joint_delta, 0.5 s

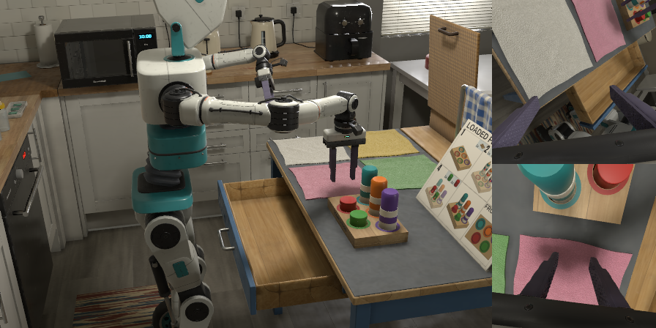R joints 91 30 -99 71 -87 82 -51, 569 -200 927, 0 0 -100, -100 -2 0, 56. L joints 39 70 -32 101 112 -83 7, 428 270 996, 4 -65 -76, -29 -73 61, 128. Torso joints 399. Base. Camera 3 -1851 1776, 13 90 -42, 99 -16 -3

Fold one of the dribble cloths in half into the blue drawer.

R500500500500501501499500 L724280227356485546311500 T499 B500500500
